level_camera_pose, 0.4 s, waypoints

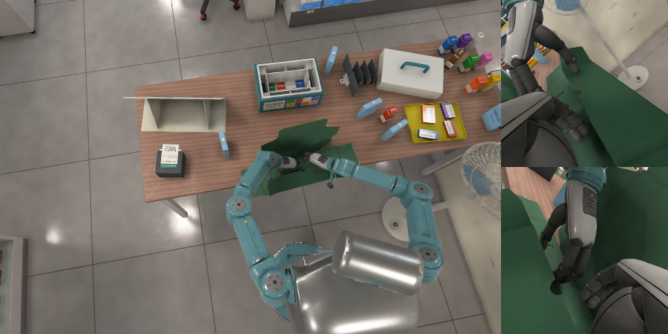R 294 1448 456, -7 100 6, -74 -9 66, 60, tips 16 9 124, 21 84 125, 4 84 126. L 175 1482 447, 0 100 1, -97 1 -25, 52, tips 15 -16 124, 20 -82 125, 4 -83 125. Base. Camera 2278, 0 96 30, 100 0 0
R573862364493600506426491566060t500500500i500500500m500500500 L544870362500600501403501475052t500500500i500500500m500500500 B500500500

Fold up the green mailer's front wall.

R574863364492599507424490564052t497506501i500497500m500496500 L543875360500600500403500476059t500505501i502499500
